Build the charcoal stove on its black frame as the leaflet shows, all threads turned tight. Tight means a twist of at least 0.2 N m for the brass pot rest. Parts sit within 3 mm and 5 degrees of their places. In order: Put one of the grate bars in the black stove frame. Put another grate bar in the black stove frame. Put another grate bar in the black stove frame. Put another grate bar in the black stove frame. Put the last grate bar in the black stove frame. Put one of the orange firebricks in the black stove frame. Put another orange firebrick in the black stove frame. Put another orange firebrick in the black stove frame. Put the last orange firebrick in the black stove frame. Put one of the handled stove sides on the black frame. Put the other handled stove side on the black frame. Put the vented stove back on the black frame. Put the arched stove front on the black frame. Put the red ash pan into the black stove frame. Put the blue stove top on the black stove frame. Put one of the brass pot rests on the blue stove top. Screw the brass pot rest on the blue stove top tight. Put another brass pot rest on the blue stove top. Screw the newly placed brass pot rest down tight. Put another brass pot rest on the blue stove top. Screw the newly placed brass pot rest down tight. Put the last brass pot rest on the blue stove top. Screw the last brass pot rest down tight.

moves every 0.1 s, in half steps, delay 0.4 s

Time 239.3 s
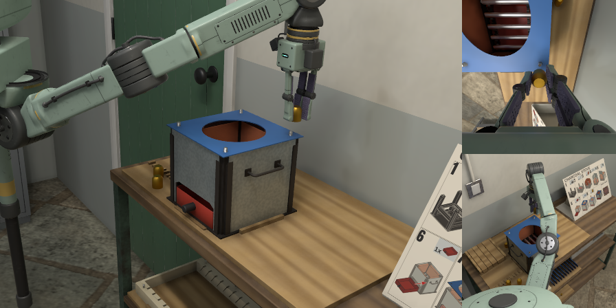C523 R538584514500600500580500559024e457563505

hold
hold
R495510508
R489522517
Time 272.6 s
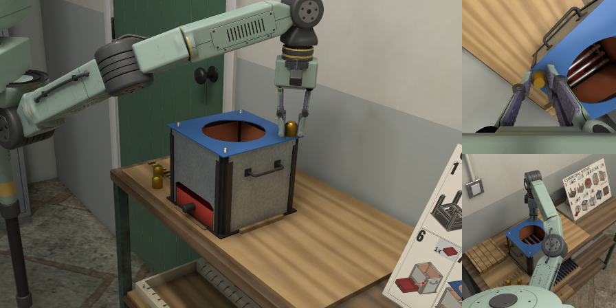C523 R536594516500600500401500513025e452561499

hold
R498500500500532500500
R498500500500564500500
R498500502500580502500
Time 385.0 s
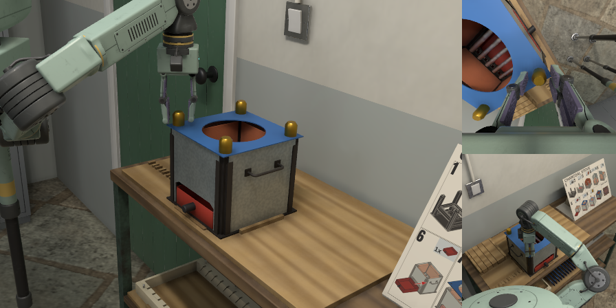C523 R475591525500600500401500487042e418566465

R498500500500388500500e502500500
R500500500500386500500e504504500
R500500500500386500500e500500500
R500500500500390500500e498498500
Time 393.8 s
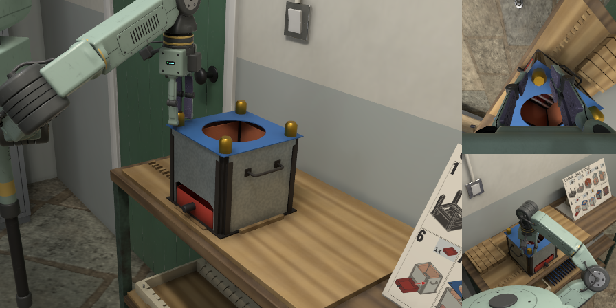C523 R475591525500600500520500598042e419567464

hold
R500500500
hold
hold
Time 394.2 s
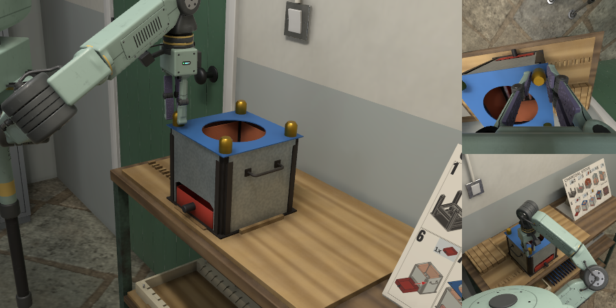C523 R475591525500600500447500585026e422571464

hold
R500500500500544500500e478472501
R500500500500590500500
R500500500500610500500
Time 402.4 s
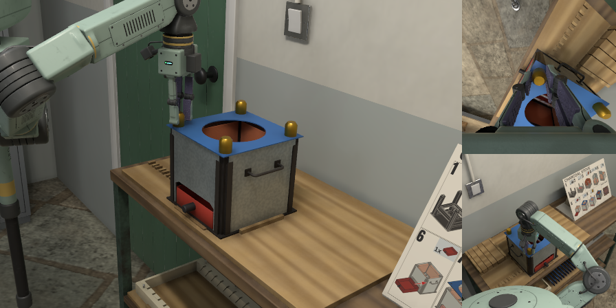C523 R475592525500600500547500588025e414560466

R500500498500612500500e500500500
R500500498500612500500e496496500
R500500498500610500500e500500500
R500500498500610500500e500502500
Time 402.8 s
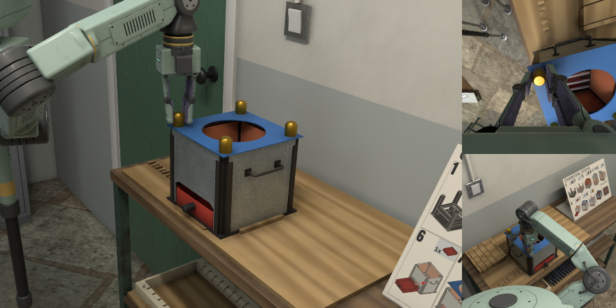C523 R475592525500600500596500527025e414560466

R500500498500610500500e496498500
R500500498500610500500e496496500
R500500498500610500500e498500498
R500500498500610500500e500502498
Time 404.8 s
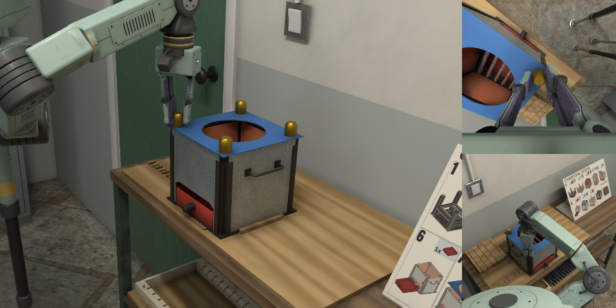C523 R475592525500600500405500530025e414560466

hold
hold
hold
hold
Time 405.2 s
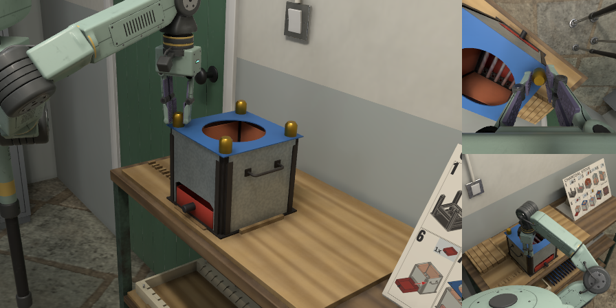C523 R475592525500600500405500531028e414560466

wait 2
R498478500
R498456502
R497446512e517488515
R496450524e523488518
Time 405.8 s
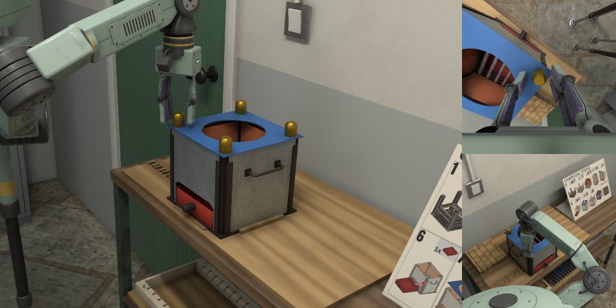C523 R475592525500600500405500531044e414560466

R493464541
R490476553
R491486549
R494492532
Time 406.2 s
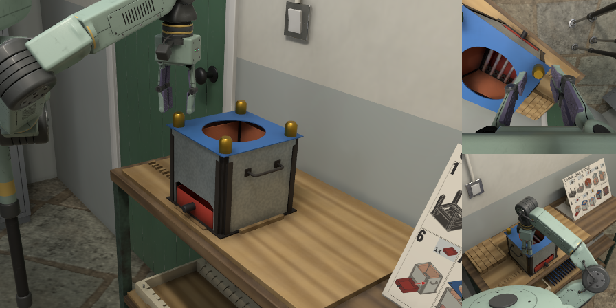C523 R475585526501600500405501531044e415557468

hold
R498500504
hold
hold
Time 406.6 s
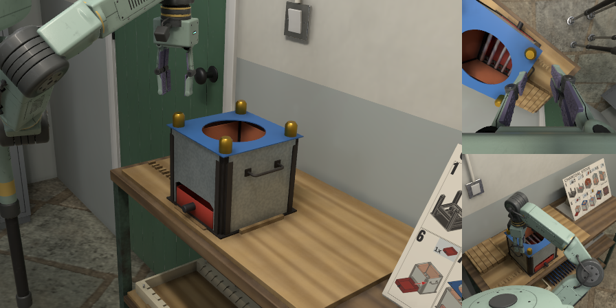C523 R473579535501600500405501531044e418553473

hold
hold
hold
R502500498
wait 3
R501492514
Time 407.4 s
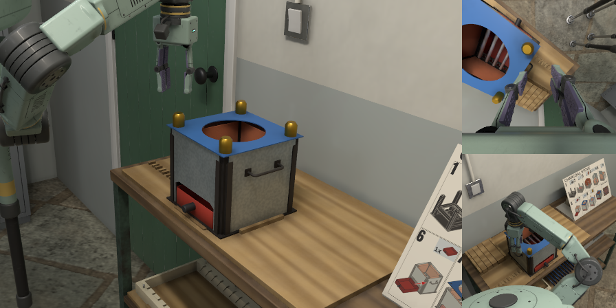C523 R473578537500600500405500531044e418552474

R502486530e517490519
R503480540e530492524
R501480540e536498524
R500484530e527500518
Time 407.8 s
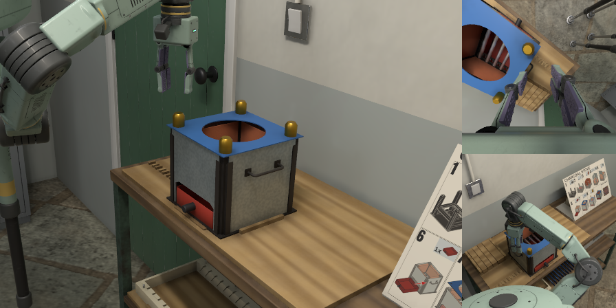C523 R473578537500600500405500531044e418552474

R501490522e519500513
hold
R500498504
hold
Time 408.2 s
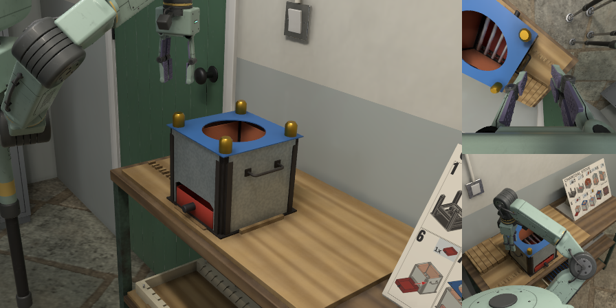C523 R473574545500600500405500531044e424550478

R500500500
hold
hold
hold
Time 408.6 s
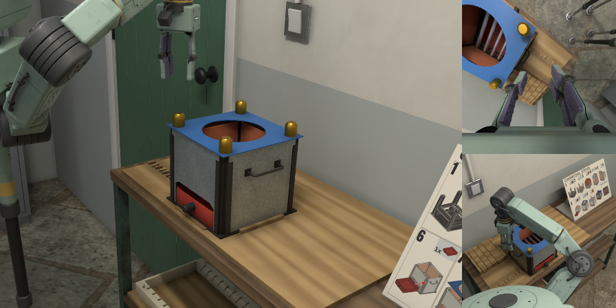C523 R474573547500600500405500531044e426550480

hold
hold
hold
hold
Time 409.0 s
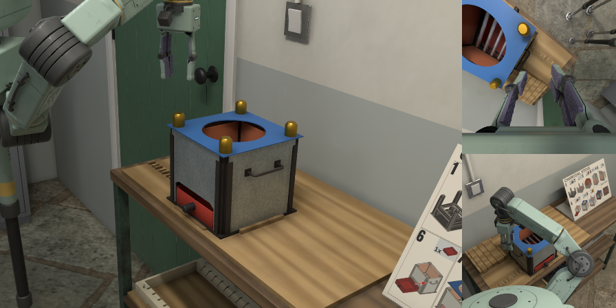C523 R474573547500600500405500531044e426550480

hold
hold
hold
hold
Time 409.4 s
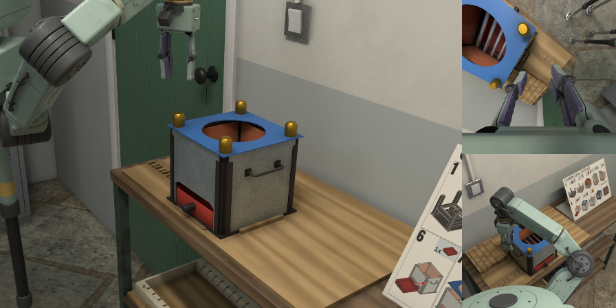C523 R474573547500600500405500531044e426550480

done
